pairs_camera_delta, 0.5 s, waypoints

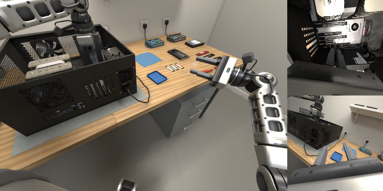R 213 -123 459, -83 -39 39, 47 -87 14, 50. L -214 -152 504, 0 70 71, -22 -70 68, 8. Camera 408, 0 -70 -71

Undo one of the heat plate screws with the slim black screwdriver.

R: position x=+0 y=+0 z=+0 rotation rx=+0.0 ry=-0.1 rz=+0.0 | L: position x=+0 y=-8 z=-5 rotation rx=+0.0 ry=+35.2 rz=+35.9 grip=-8
